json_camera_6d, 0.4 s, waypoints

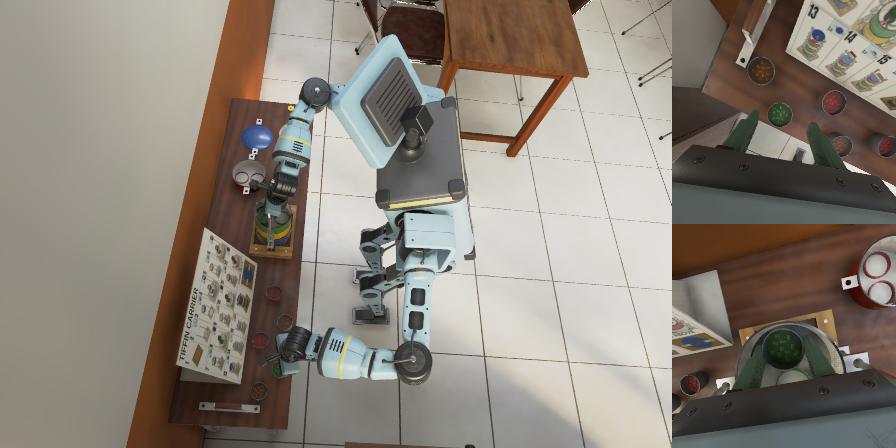R -252 -40 1638, -43 41 80, 4 -88 47, 50. L -175 424 1418, -34 49 80, -22 -87 44, 67. Base. Camera 1586, 10 -47 -88
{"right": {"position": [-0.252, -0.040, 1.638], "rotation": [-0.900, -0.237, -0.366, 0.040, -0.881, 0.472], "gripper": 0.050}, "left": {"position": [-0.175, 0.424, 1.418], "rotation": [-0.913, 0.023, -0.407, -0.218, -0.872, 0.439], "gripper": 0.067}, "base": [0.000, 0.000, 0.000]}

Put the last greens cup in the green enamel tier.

{"right": {"position": [-0.252, -0.040, 1.637], "rotation": [-0.902, -0.233, -0.364, 0.040, -0.884, 0.466], "gripper": 0.065}, "left": {"position": [-0.175, 0.425, 1.420], "rotation": [-0.913, 0.023, -0.407, -0.218, -0.872, 0.439], "gripper": 0.067}, "base": [0.000, 0.000, 0.000]}
